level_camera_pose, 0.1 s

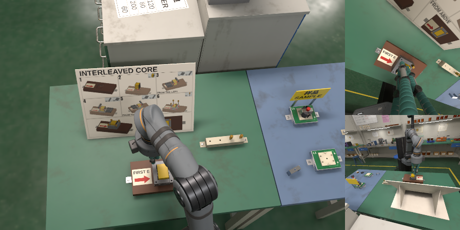R -6 1168 413, 4 100 -1, 13 1 99, 10. Base. Camera 2088, 5 89 45, 100 -5 0
R499792353504600499513501599010 B500500500

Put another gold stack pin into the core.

R499792354504600499513501599000
